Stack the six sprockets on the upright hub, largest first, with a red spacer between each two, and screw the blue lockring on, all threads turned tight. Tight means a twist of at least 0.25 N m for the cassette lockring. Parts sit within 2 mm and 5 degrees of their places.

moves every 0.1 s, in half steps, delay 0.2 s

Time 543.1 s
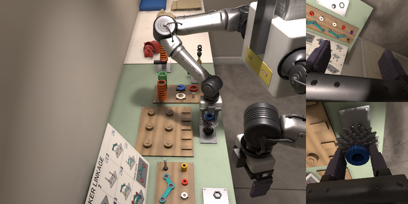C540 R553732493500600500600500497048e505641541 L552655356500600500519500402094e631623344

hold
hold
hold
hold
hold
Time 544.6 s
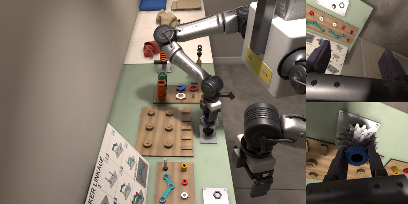C540 R553732493500600500511500401041e506660555 L552655356500600500519500402094e631623344

R498500499500614500500
R498500499500614500500
R498500499500614500500e519546522
R498500499500614500500
R498500499500614500500
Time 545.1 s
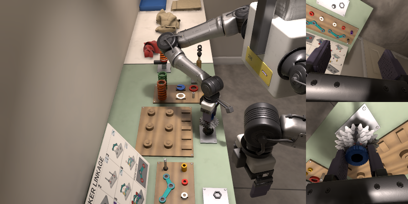C540 R553732493500600500427500431041e511674562 L552655356500600500519500402094e631623344

R498500499500614500500
R498500499500614500500
R498500499500614500500
R498500499500614500500
R498500499500614500500e532544511
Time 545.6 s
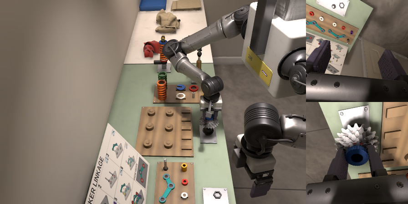C540 R553732493500600500406500535041e519687567 L552655356500600500519500402094e631623344

R498500499500614500500
R498500499500614500500e525532507
R498500499500614500500e514518504
R498500499500614500500e504506501
R498500499500614500500e498498501
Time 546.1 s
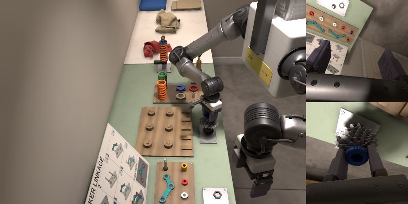C540 R553732493500600500472500596041e526696569 L552655356500600500519500402094e631623344

R498500499500614500500e509510502
R498500499500614500500
R498500499501614502500
R498500499501606502500
R498500501500568500500e525526501
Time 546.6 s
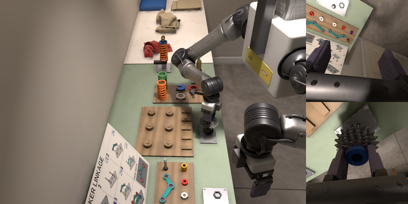C540 R553732493500600500574500567041e531702570 L552655356500600500519500402094e631623344

R498500501500528500500
hold
hold
R498500501500498500510
R498500501500498500507
hold
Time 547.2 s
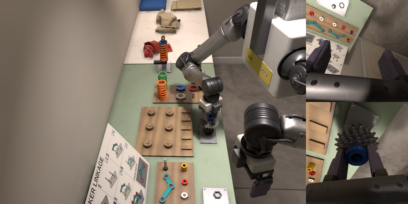C540 R553732493500600500587500550041e534706570 L552655356500600500519500402094e631623344

hold
R502500499500492500500
R502500499500454500500
R499500498500412500500
R498500499500390500500
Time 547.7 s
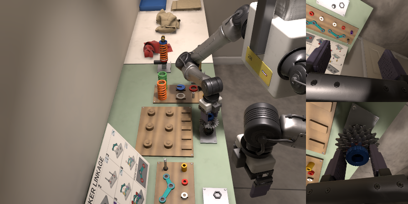C540 R553732493500600500574500567048e533704570 L552655356500600500519500402094e631623344

R500500500500386500500e453446495
R501500502500386500500
R500498500500388500500
R500500500499386498500
R502500499499386498500
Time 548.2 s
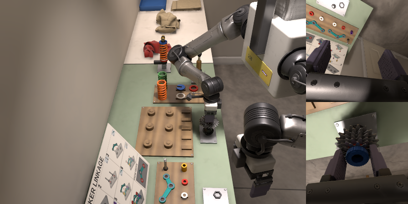C540 R553733493499600500492500600048e522691568 L552655356500600500519500402094e631623344

R500500500500388500500e466446483
R500498500500386500500
R499498498500386500500
R500500500500386500500
R500500500500386500500e475448478
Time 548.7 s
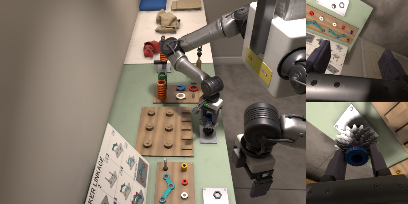C540 R553732493500600500411500545048e514678564 L552655356500600500519500402094e631623344

R500500500500386500500
R500498500500386500500
R500498500500388500500e480446475
R500498500500386500500
R500500500502386499500
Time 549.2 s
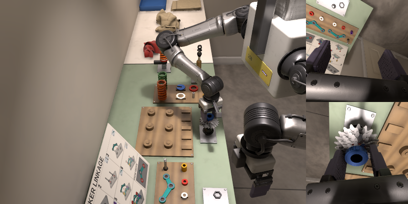C540 R553732493500600500415500447048e508665558 L552655356500600500519500402094e631623344

R500500500502386499500e488446464
R500500500500388500500
R500498500499386498500
R500500500500386500500e493440460
R500500500500386500500
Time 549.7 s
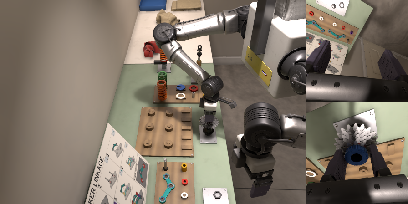C540 R553732493500600500500500400048e505651549 L552655356500600500519500402094e631623344

R500500500500386500500
R500498500502386499500e503462466
R500498500500388500500e501476483
R500500500500386500500e501494496
R500500500500394500500e499504504
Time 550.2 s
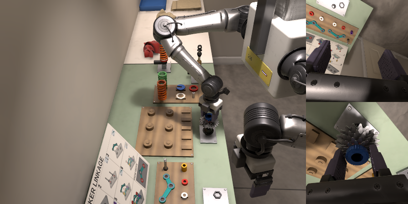C540 R553732493500600500590500456048e505640540 L552655356500600500519500402094e631623344

R500500500500432500500e499512511
R500500500500472500500
hold
R500500500500500500480
hold
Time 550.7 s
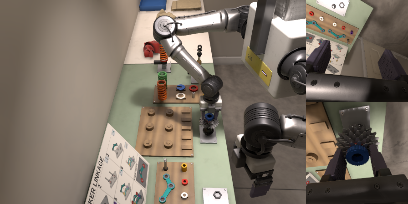C540 R553732493500600500600500497048e505641541 L552655356500600500519500402094e631623344

hold
hold
hold
hold
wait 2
R498500499500508500500
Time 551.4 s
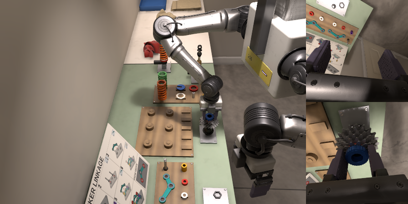C540 R553732493500600500600500496041e505641541 L552655356500600500519500402094e631623344

R498500499500546500500
R498500499501586502500
R498500499500610500500
R498500499500614500500
R498500499500614500500
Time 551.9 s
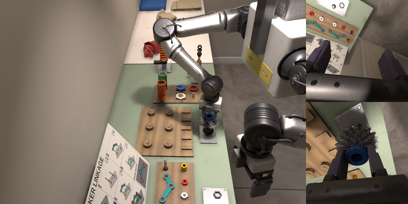C540 R553732493500600500585500448041e505649547 L552655356500600500519500402094e631623344

R498500499500614500500e509550533
R498500499500614500500
R498500499500614500500
R498500499500614500500
R498500499500614500500
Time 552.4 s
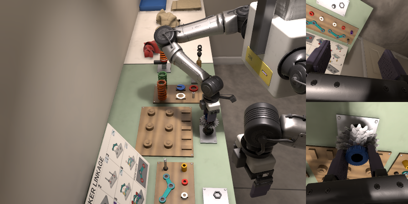C540 R553732493500600500500500400041e507663556 L552655356500600500519500402094e631623344

R498500499500614500500e519550524
R498500499500614500500
R498500499500614500500
R498500499500614500500
R498500499500614500500
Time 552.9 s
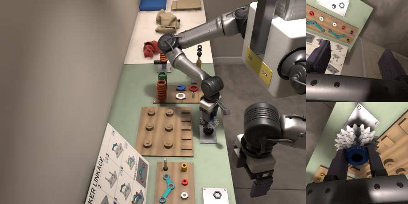C540 R553732493500600500415500448041e513676563 L552655356500600500519500402094e631623344

R498500499500614500500e527546515
R498500499500614500500
R498500499500614500500
R498500499500614500500
R498500499500614500500
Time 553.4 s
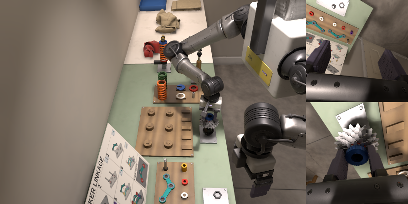C540 R553732493500600500416500554041e520689568 L552655356500600500519500402094e631623344

R498500499500614500500e525532507
R498500499500614500500e509514504
R498500499500614500500e502504501
R498500499500614500500e498498501
R498500499500614500500e509510502
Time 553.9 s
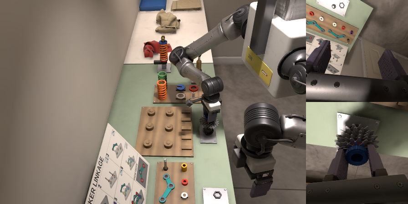C540 R553732493500600500492500600041e526697569 L552655356500600500519500402094e631623344

R498500499500614500500
R498500499500614500500
R498500499500606500500e542544502
R498500499500568500500
R498500499500528500500
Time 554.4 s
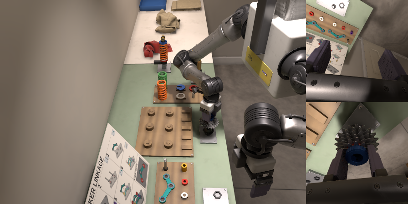C540 R553733493500600500580500560041e533704570 L552655356500600500519500402094e631623344

hold
hold
R498500499501498502510
R498500499501498502507
hold
R500500500
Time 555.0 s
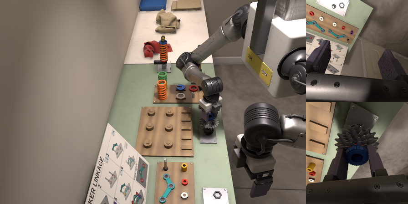C540 R553733493500600500587500550041e534706570 L552655356500600500519500402094e631623344

R502500499500492500500
R502500499500454500500
R500500500500412500500
R500500500499390498500
R500500500499386498500e453446495
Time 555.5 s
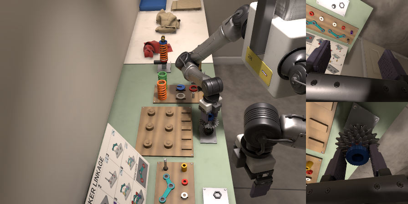C540 R553733493499600500574500567048e531702570 L552655356500600500519500402094e631623344

R500500500500386500500
R498498501500386500500
R500498500500388500500
R502498499500388500500e465450487
R500500500500386500500
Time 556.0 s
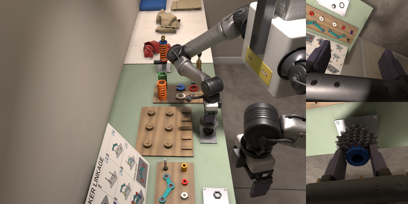C540 R553732493500600500482500598048e520689568 L552655356500600500519500402094e631623344

R500500500499386498500
R500500500499386498500e470446482
R500498500500386500500
R500498500500386500500
R500500500500388500500
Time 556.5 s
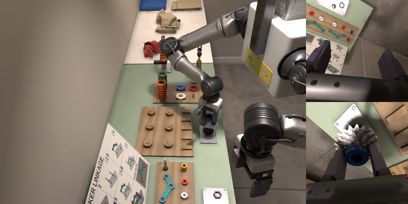C540 R553732493500600500404500526048e512675563 L552655356500600500519500402094e631623344

R500500500500388500500e480446473
R500500500500386500500
R500498500500386500500
R500500500500386500500e485446469
R500498500500386500500
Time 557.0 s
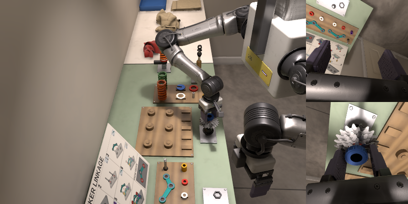C540 R553732493500600500420500440048e507662556 L552655356500600500519500402094e631623344

R500500500500386500500
R500500500500386500500e493446462
R500500500502386499500
R499498498502386499500
R500500500500386500500e500446456
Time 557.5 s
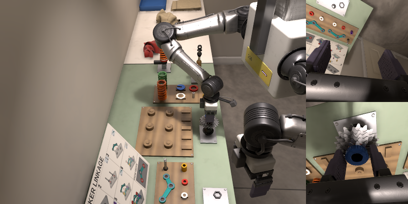C540 R553732493500600500510500400048e505648547 L552655356500600500519500402094e631623344

R500500500500388500500e499456469
R500498500500388500500e501478483
R500498500500386500500e500490494
R501502502500394500500e500508506
R500500500500432500500e499512511
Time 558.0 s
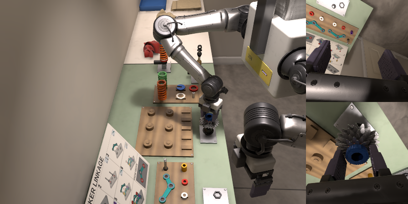C540 R553732493500600500594500465048e505640540 L552655356500600500519500402094e631623344

R500500500500474500500
hold
R500500500500500500480
hold
hold
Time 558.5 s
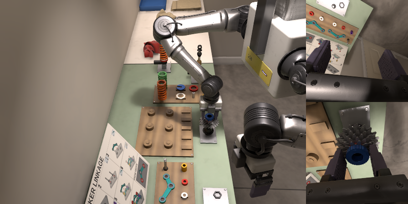C540 R553732493500600500600500495048e505641541 L552655356500600500519500402094e631623344

hold
hold
hold
R498500501500508500500
R498500501500544500500
R498500501500584500500
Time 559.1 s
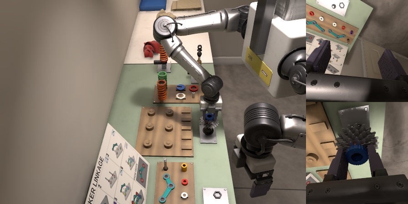C540 R553732493500600500600500490040e505641541 L552655356500600500519500402094e631623344

R498500501500606500500
R498500501500610500500
R498500501500610500500e506550536
R498500501500610500500
R500500500500610500500
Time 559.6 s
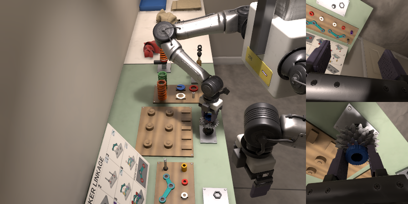C540 R553732493500600500559500419040e505654551 L552655356500600500519500402094e631623344

R500500500500610500500
R500500500500610500500
R500500500500610500500e515546525
R499500498499610498500
R499500498499610498500
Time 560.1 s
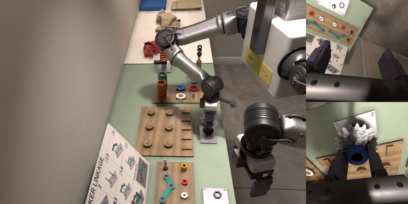C540 R553732493500600500465500406040e509667559 L552655356500600500519500402094e631623344

R499500498500610500500
R499500498500610500500
R499500498500610500500
R499500498500610500500e525544516
R498500499500610500500
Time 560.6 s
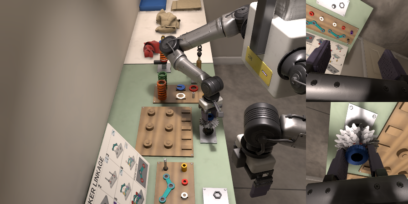C540 R553732493500600500401500487040e515681565 L552655356500600500519500402094e631623344

R498500499500610500500
R498500499500610500500
R498500499500610500500
R498500499500610500500e534544509
R498500499500608500500e516522504
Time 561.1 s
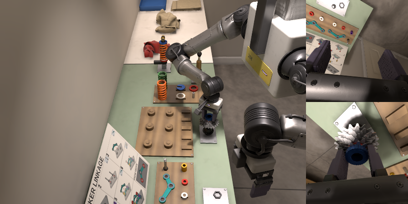C540 R554732493500600500435500576040e523693569 L552655356500600500519500402094e631623344

R498500499500602500500e511514501
R498500499500590500500e502502499
R498500499500576500500e502502501
R496500499501562502500e498498499
R496500499501556502500e496496499
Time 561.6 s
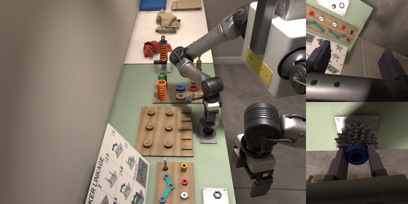C540 R554733493500600500509500600040e526697569 L552655356500600500519500402094e631623344

R496500499500554500500
R496500499500556500500
R496500499501556502500
R496500499501554502500e517520501
R499500498500554500500
